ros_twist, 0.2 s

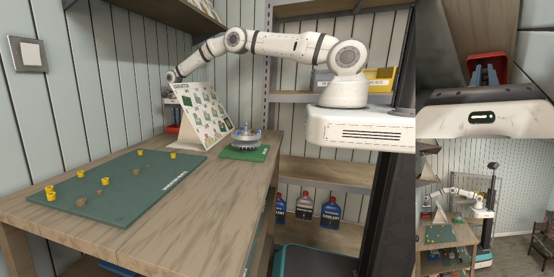R 789 -111 906, 0 0 -100, 100 -1 0, 13. Base. Camera 199 888 1117, 37 -89 -26, -93 -38 -2

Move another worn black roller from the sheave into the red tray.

twist: {linear: {x: 0.033, y: -0.019, z: -0.080}, angular: {x: -0.03, y: -0.15, z: 0.00}}
gripper: {position: 0.011}
cmd_vel: {linear: {x: 0.000, y: 0.000}, angular: {z: 0.00}}
